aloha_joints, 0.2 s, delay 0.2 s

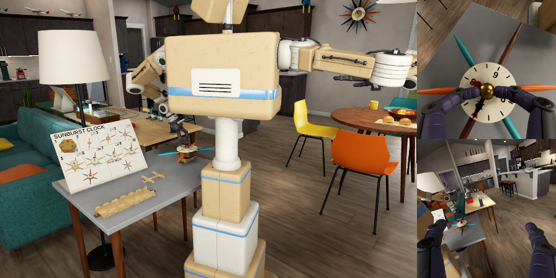R joints 105 123 -100 101 -56 70 144, 236 -452 494, 54 83 -14, 79 -56 -27, 126, tips 0 -74 146, 0 74 147. L joints 24 63 -51 86 -55 6 106, 301 354 120, 8 -49 -87, -99 -17 0, 19, tips 0 19 129, 0 -17 131. Torso joints 697. Base. Camera -1069 -385 637, 87 38 -31, 40 -92 -2
[0.415, 1.104, -0.888, 1.508, -0.962, 0.104, 1.854, 0.15, 0.000, 0.019, 0.129, 0.000, -0.017, 0.131, 1.835, 2.149, -1.740, 1.768, -0.983, 1.229, 2.514, 1.00, 0.000, -0.074, 0.146, 0.000, 0.074, 0.147, 0.697, 0.000, 0.000, 0.000]

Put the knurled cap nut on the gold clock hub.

[0.415, 1.111, -0.883, 1.520, -0.965, 0.104, 1.862, 0.03, 0.000, 0.013, 0.127, 0.000, -0.008, 0.126, 1.834, 2.150, -1.739, 1.768, -0.983, 1.230, 2.513, 1.00, 0.000, -0.074, 0.146, 0.000, 0.074, 0.147, 0.697, 0.000, 0.000, 0.000]
